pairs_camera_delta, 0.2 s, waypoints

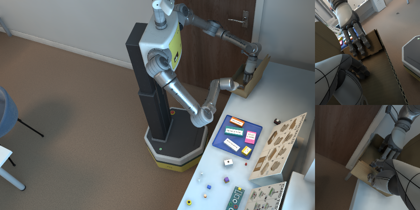R 520 -76 2183, 9 66 75, 65 -61 45, 37, tips 27 90 114, 34 137 120, 6 150 126, -23 144 117. L 662 -198 2280, 16 60 79, 38 -77 51, 75, tips 11 -5 134, 25 -97 135, 7 -96 135, -11 -97 131. Base. Camera 2587, -15 -59 -79

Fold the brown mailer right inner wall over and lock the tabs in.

R: position x=+2 y=+1 z=+2 rotation rx=+0.3 ry=+0.0 rz=+0.3 grip=-12 thumb thumb_x=+1 thumb_y=+5 thumb_z=-5 index index_x=-2 index_y=-12 index_z=+6 middle middle_x=+0 middle_y=-3 middle_z=+1 ring ring_x=+1 ring_y=-10 ring_z=+7 | L: position x=+1 y=+6 z=+12 rotation rx=+0.4 ry=-0.3 rz=+0.1 grip=-3 thumb thumb_x=+0 thumb_y=-2 thumb_z=+0 index index_x=+0 index_y=+2 index_z=+1 middle middle_x=+0 middle_y=+0 middle_z=+1 ring ring_x=+0 ring_y=+0 ring_z=+0 | base forward=+0 left=+0 turn_left=+0.0
